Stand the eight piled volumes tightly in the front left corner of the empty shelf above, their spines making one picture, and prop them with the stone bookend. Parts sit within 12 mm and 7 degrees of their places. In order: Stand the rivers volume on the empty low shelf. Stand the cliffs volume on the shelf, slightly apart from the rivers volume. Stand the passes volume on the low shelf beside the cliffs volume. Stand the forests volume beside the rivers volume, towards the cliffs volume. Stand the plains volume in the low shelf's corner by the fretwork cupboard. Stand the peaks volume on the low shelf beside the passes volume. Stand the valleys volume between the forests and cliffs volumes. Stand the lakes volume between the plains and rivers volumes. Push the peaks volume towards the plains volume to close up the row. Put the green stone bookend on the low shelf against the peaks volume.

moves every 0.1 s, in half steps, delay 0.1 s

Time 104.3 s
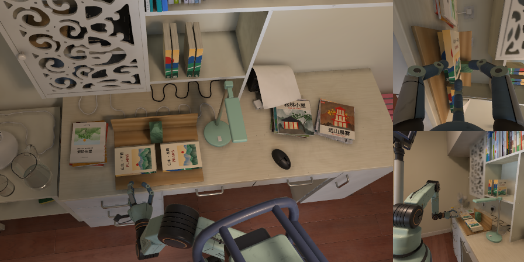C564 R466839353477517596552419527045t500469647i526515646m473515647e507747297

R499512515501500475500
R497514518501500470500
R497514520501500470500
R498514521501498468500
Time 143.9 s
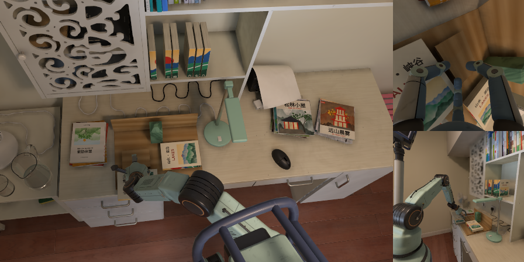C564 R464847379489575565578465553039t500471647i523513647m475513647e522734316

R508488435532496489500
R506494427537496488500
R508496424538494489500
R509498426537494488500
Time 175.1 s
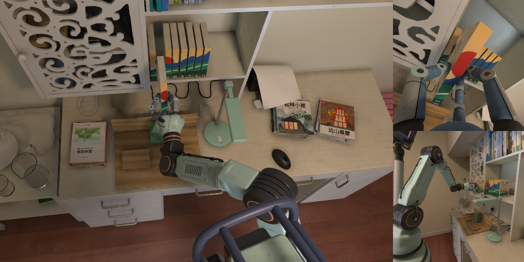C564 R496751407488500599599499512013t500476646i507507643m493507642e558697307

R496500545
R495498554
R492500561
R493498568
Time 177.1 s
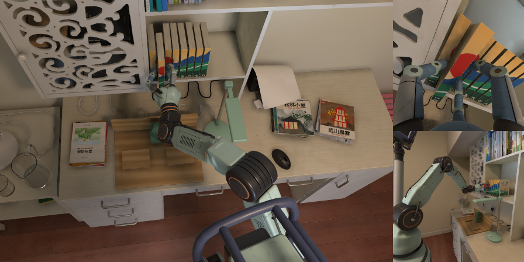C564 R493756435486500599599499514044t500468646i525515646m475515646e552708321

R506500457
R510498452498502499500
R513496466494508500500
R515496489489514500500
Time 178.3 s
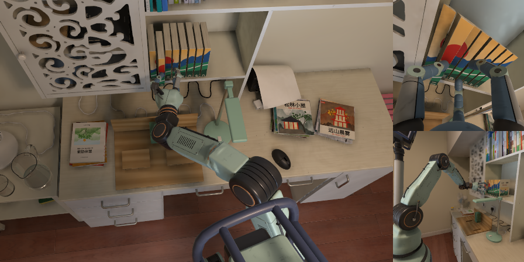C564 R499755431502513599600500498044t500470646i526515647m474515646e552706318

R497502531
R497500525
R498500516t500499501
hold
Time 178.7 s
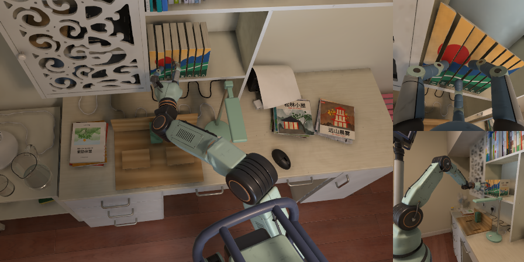C564 R498755437502513599600500498044t500470646i526515647m474515646e551708320

hold
hold
Rt500499500
hold
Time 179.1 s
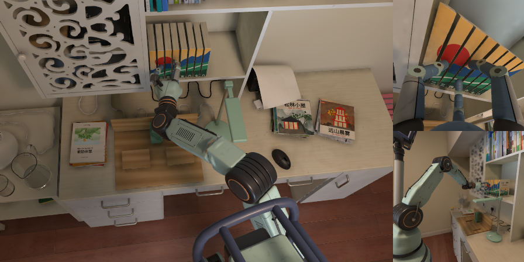C564 R498755437502513599600500498044t500469647i526515647m474515646e551708320

hold
R501500485t500497500i503502500m497502500
R506500468t500485500i513508500m486508500
R516498453500498496500t500474500i523513500m476513500
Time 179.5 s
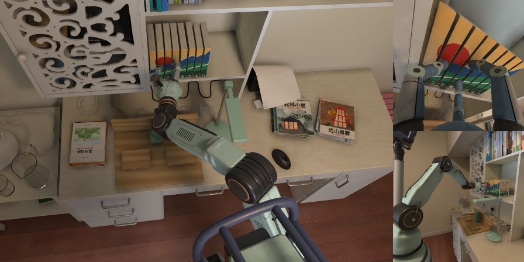C564 R498755435502513599600500498048t500467647i527516647m473516646e552707319

R529496447502498490500t500466500i531518500m469518500
R540494462503494480500m476514500
R546494486503490471500t500485499
R555492502502488467500i506503499
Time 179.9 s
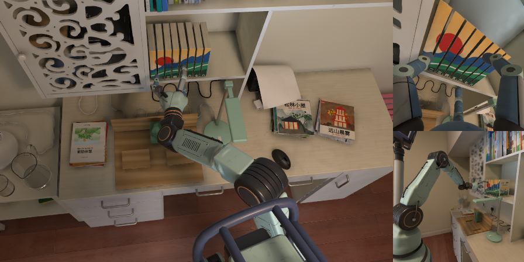C564 R504754426500512599600492500112t500435647i555532648m445532647e557701314

R558492505503488465500
R560490506503488465500
R557490507505488465500
R559490508505488465500
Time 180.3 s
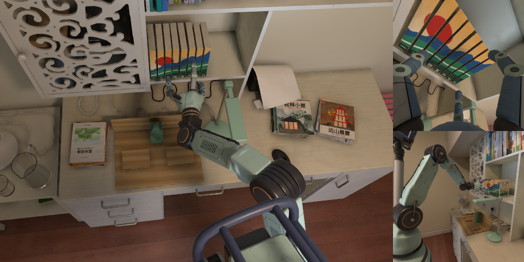C564 R517752427493510599593464510123t500430647i560535647m440535647e567696310

R561492508503488465500
R559492508502488467500
R557490507504488467500
R557490507505488465500
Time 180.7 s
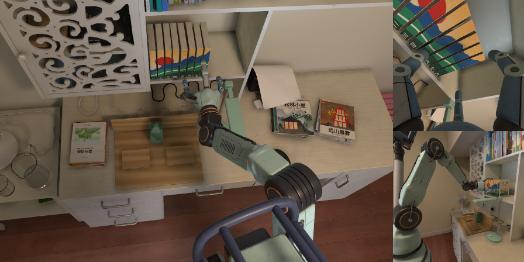C564 R530750429487509599579441516123t500430647i560535647m440535647e574692307

R559490508505488465500
R556492511503488465500
R549494517504488467500
R544496532503490471500
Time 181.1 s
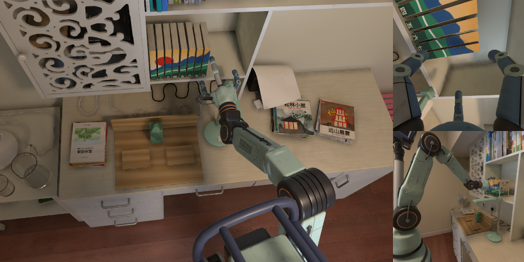C564 R542748430480511597559422520123t500430647i560535647m440535647e580690305

R535498548502492477500
R520506572501496487500
R504514591500498496500
R494520594
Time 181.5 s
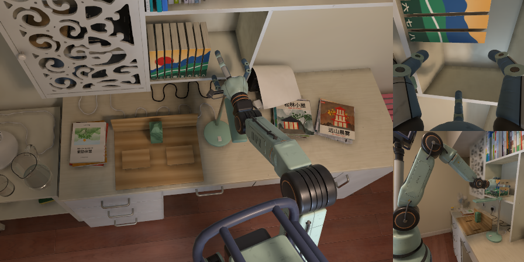C564 R548748443477512597546414522123t500430647i560535647m440535647e579695315

R490524582
R488530564
R490534548
R489530530
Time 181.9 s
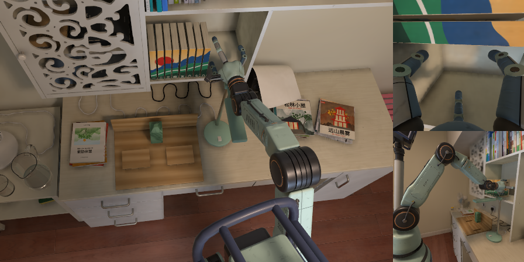C564 R546754459477513596546414522123t500430647i560535647m440535647e577704328

R485522516
R481512506
R478502500
R479500498
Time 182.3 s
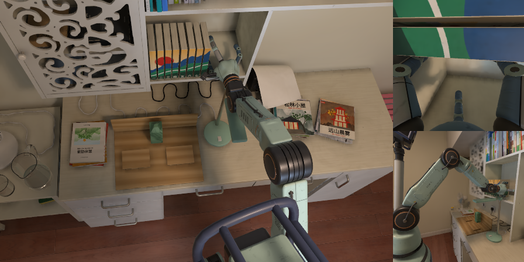C564 R543758463477513596546414522123t500430647i560535647m440535647e575706330

R480500497
R478500496
R477500498
R477500498
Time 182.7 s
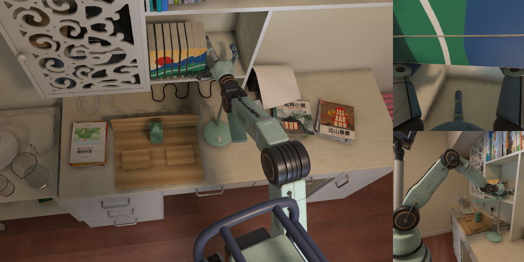C564 R539758462477513596546414522123t500431647i560535647m440535647e573707330

R477500498t500498500
R475500497
R474500496
R474498496t500496499
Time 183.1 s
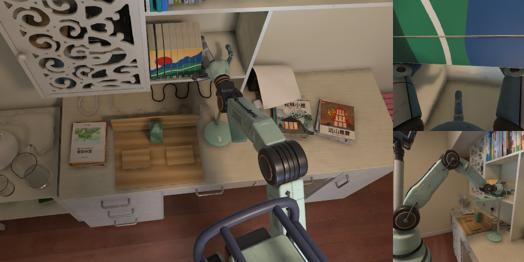C564 R535758462477513596546414522122t500432647i560535647m440535647e572707330

R474498496
R475498497t500495499
R475498497t500495499i502499500
R478498496t500494499i504498499
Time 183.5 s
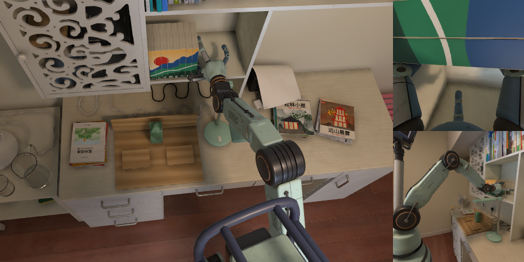C564 R532758462477512597546414522121t500432647i557537647m440535647e570708331

hold
Ri507498499
Rt500493499i508498499
Rt500493498i509497498
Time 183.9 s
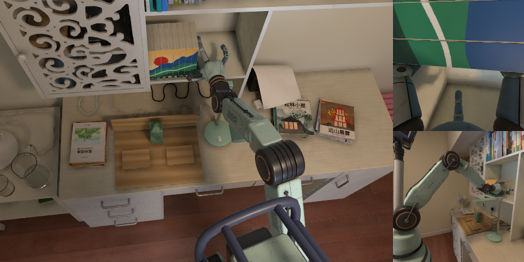C564 R531758462477512597546414522120t500432647i555537647m440535647e570708331

Ri510497498
R493498497t500492498i511497498
R503498499t500492498i512497498
R516498498i513496498
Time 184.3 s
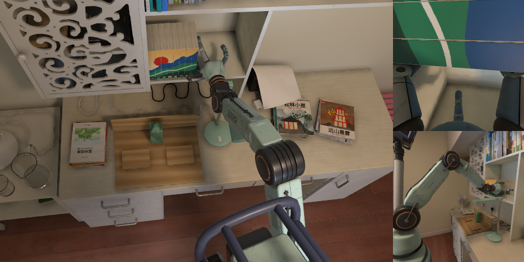C564 R532758462477512597546414522122t500430647i557536647m440535647e571708331

R524496492
R523488473498502506500t500502501i508498498
R518482447498504512500t500505502i500501500
R512474423496506516500t500505501i494502501
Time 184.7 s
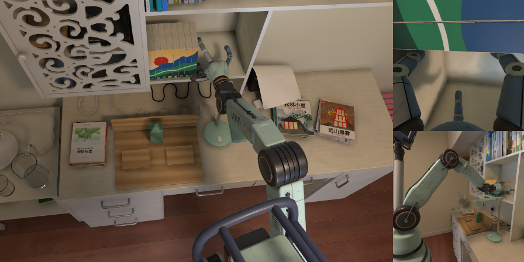C564 R536757458477512597549416523130t500426646i569532645m440535647e573703325

R509468409494506517500i493502502
R509466403493506519500i494501501
R508468400492508521500t500502500i495500500m502498500
R499484401492508521500t500510500i489495500m510494500
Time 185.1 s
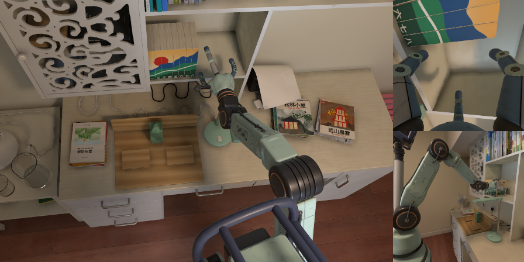C564 R538750438480513597561424523124t500430646i562535647m440535647e577692308

R488502401491508522500t500511500i489495500
R472528410491508522500t500510500i489494500m510494500
R461550423492508521500t500506500i496498500m504498500
R454566435493506519500t500504500i496497500m504498500
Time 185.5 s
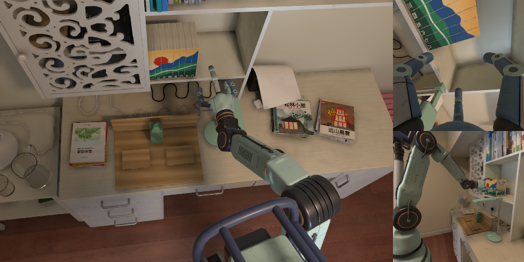C564 R535753418483516597574436523100t500441646i550529647m450529647e578689299

R450572440495506519500i499499500m501500500
R449574444495506519500t500501501i489494500m510494500
R447578448492506521500t500499500i498499500m501499500
R449578455492506521500t500505500i492496500m507495500
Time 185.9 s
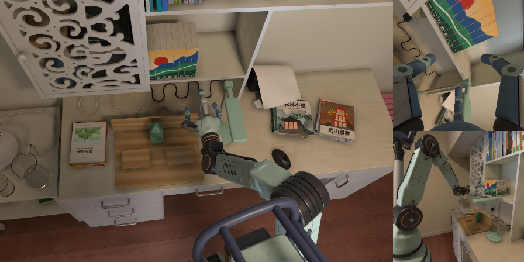C564 R525766406485517597582448522094t500444647i547527647m453527647e573691302

R447578458495506519500t500502500i503502500m497502500
R446582462495506519500t500502500i503502500
R446582467493506519500
R447584471492506521500
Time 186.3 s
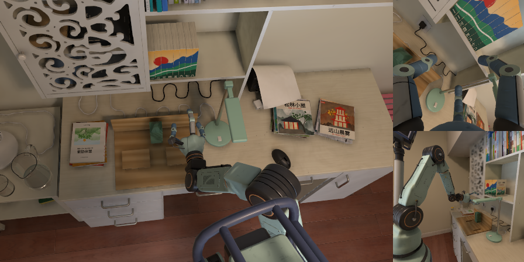C564 R512786396487520597591464520090t500446647i545526647m455526647e555700311

R447586476494506521500
R447588482495506519500
R449590487493506519500
R453594493493506519500
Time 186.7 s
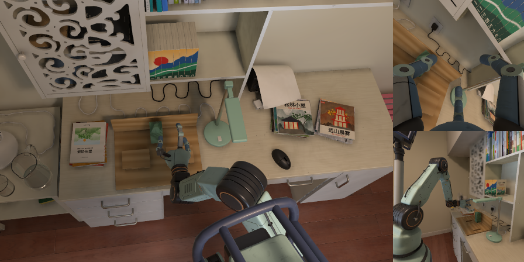C564 R501805391488523597596479517091t500446647i546527647m454527647e539714316

R460592500493506519500
R464592504493506519500
R472586506495506519500
R480568507495504513500
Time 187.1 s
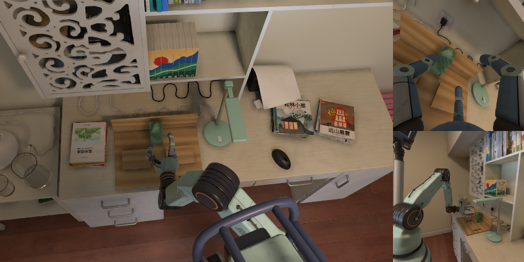C564 R492825392490526596599494512091t500446647i546527647m454527647e527730320

R489544506496502509500
R495522502
hold
R500500500
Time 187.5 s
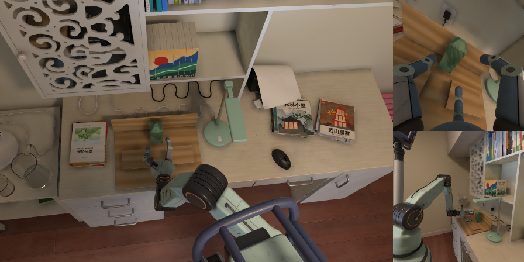C564 R490833393490527596599500511091t500446647i546527647m454527647e525735322

hold
hold
R498506510498498499500
R497514525
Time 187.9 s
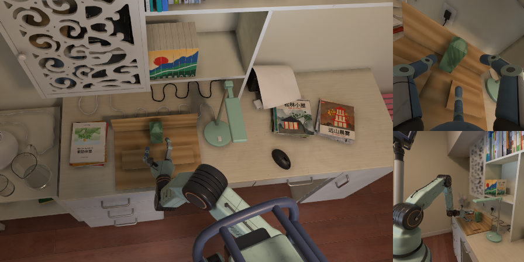C564 R490833393489528596599500511091t500446647i546527647m454527647e525736322

R495524541496496500500
R493532551496496500500
R493530551496496500500
R494522545
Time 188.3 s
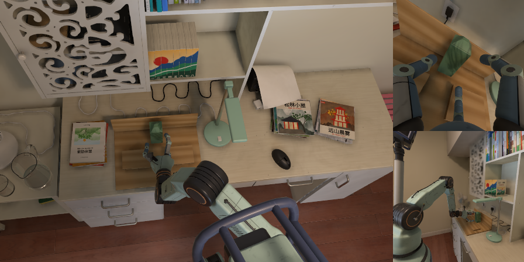C564 R489839402487530595599500513091t500446647i546527647m454527647e526741328

R494516538
R495514536
R495510530
R497508525
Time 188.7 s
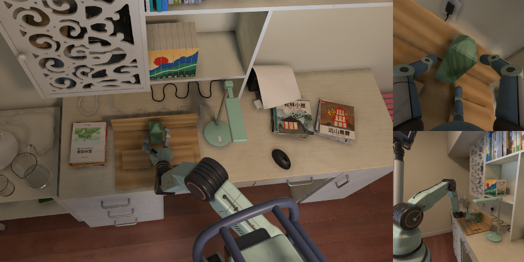C564 R487842411487531594599500514091t500446647i546527647m454527647e527746332

R499504515
hold
R500500500
Rt500506500i495497500m504497500
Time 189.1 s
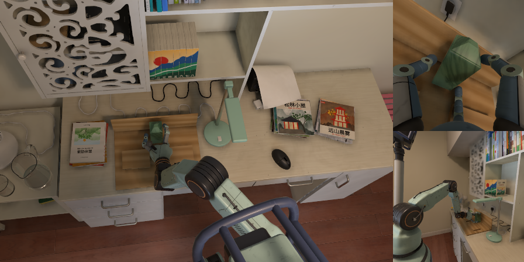C564 R487843413486531594599500514091t500446647i546527647m454527647e527747332

Rt500512500i490494500m510494500
Rt500512500i490494500
Rt500512500i490494500m510494500
Rt500501500i490494500m503498500
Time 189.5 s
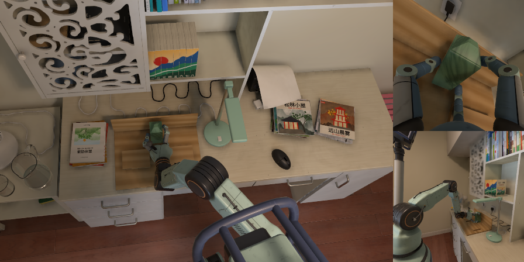C564 R487843413486531594599500514074t500456647i539523647m461523647e527747332

Rt500499500i490493500m499500500
Rt500506499i495495499m506495499
Rt500520495i484488494m521487493
Rt500531490i470480485m534480485
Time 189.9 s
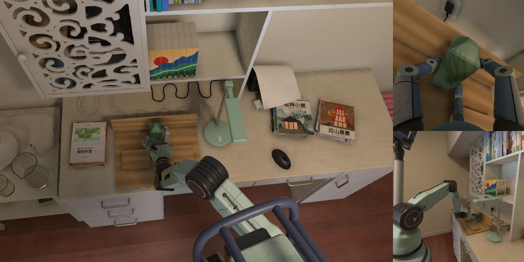C564 R487843413486531594599500514068t500456647i534522647m464522647e527747332

Rt500534488i466477482m534478483
Rt500536487i472476484m525477486
Ri484475489m514477491
Rt500535488i490475492m511476492
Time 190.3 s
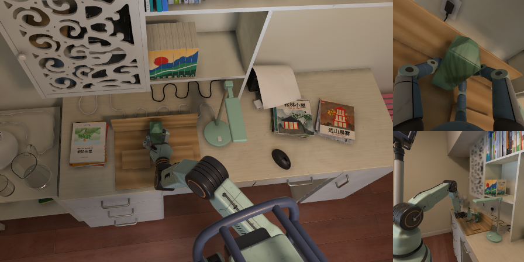C564 R487843413487531594599500514047t500457647i516521642m483520642e527747333

Rt500535487i491474491m510475491
Ri492473491m509475491
Rm508474491
R498498499i493473491m507474492
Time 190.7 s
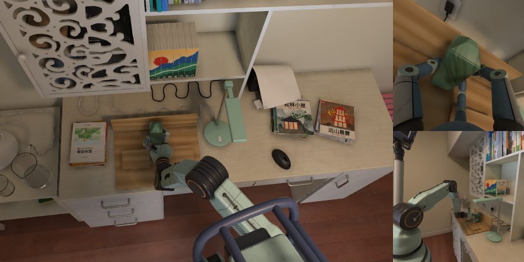C564 R487843413487531594599500514047t500457647i516520643m483520643e527747333

R497488497t500536487i494472491m506474492
R498472495
R501448492i497472492m505474492
R504426489
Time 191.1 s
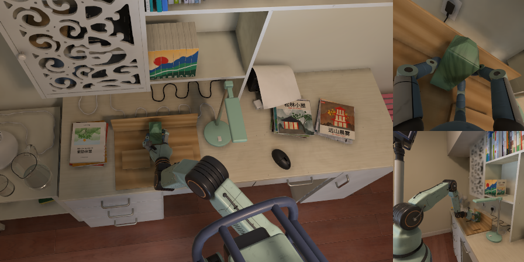C564 R487840412487531594599500514047t500455647i515519643m481518643e529742331

R506416490i499472493m504474493
R512418492i500472493m503474493
R519416494
R527412497t500539486i501472493m502474493
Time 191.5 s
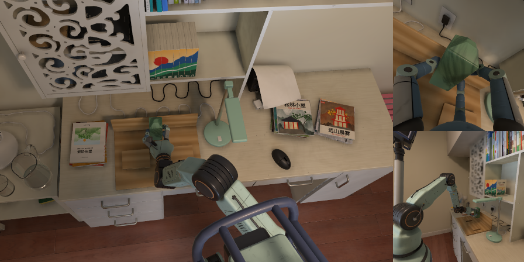C564 R489824410486531594599500514047t500454647i515518643m481517643e534728326

R536406501
R544406504
R545406504502498501500
R547406507
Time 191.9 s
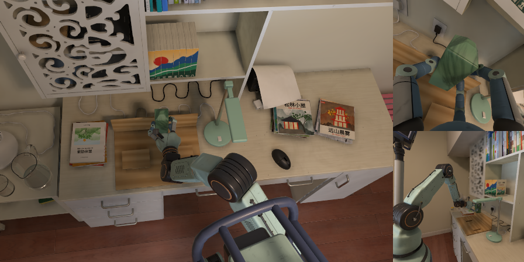C564 R497805411486531594599500515047t500454647i515518643m480516643e546712321

R550406508
R551408507
R551410507499500502500
R552412509
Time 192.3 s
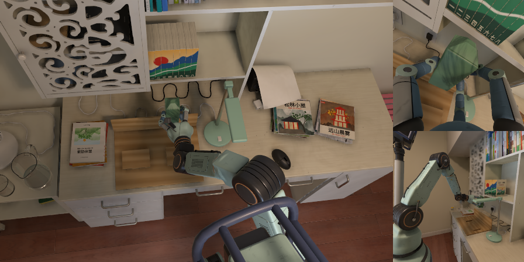C564 R508785412485531594599500516047t500454647i515517643m480516643e560699313

R555412512
R560414517i503473493
R564418518502498501500
R567426521
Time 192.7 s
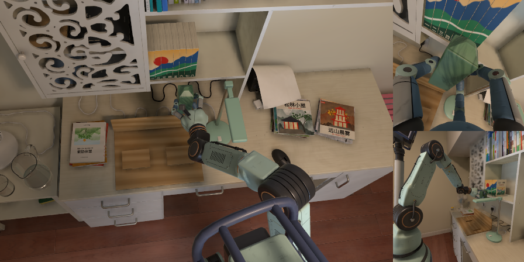C564 R520768415485532594599500516047t500453647i515517643m480516643e573691304

R570434525503500503500
R567446526
R552464522
R535478515
